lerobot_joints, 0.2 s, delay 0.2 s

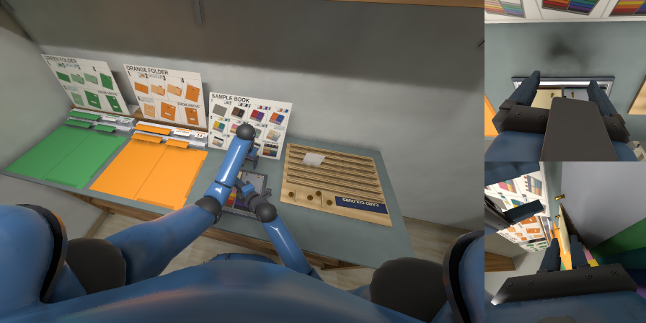R joints -33 -15 115 7 -34 -93, 465 50 52, 74 55 -39, -36 -18 -92, 22. L joints -23 31 84 -1 -111 1, 577 13 62, 8 -1 -100, -36 -93 -2, 94. Torso joints 655. Base. Camera 103 4 731, 58 3 -81, 6 -100 0
{"right_j1.pos": -32.9, "right_j2.pos": -14.7, "right_j3.pos": 115.2, "right_j4.pos": 6.7, "right_j5.pos": -33.8, "right_j6.pos": -93.0, "right_grip.pos": 24, "left_j1.pos": -22.6, "left_j2.pos": 30.6, "left_j3.pos": 84.2, "left_j4.pos": -1.3, "left_j5.pos": -110.5, "left_j6.pos": 0.8, "left_grip.pos": 100, "t1.pos": 654.8, "forward.pos": 0.0, "left.pos": 0.0, "turn_left.pos": 0.0}

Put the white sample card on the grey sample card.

{"right_j1.pos": -35.9, "right_j2.pos": -21.3, "right_j3.pos": 123.9, "right_j4.pos": -5.7, "right_j5.pos": -39.7, "right_j6.pos": -88.3, "right_grip.pos": 24, "left_j1.pos": -22.6, "left_j2.pos": 30.6, "left_j3.pos": 84.2, "left_j4.pos": -1.3, "left_j5.pos": -110.5, "left_j6.pos": 0.8, "left_grip.pos": 100, "t1.pos": 654.9, "forward.pos": 0.1, "left.pos": -0.2, "turn_left.pos": 0.0}
